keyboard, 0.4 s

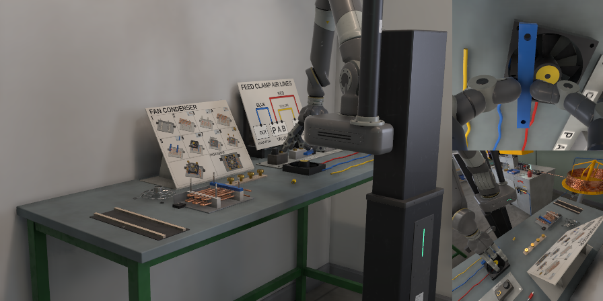R 323 378 2030, -6 100 4, -86 -7 51, 8, tips 0 -19 159, 30 96 176, 0 12 161, -30 97 176. Base. Camera 466, 0 18 98, 100 0 0

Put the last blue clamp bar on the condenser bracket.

> a74 r14 s88 q15 l1 x8
